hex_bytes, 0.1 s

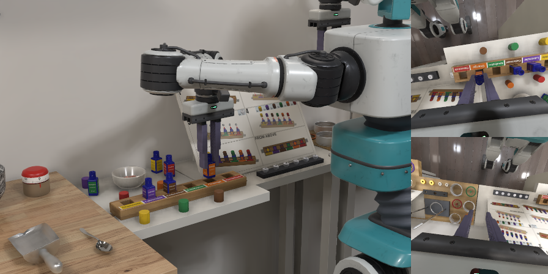R 363 292 1693, 0 100 0, -84 0 -55, 38. L 1 487 1386, 0 100 0, -83 0 -56, 24. Base. Camera 554, -1 29 96, 100 2 0

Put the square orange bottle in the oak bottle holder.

800800800800800800B407FE7FE854800800800FFF800800800
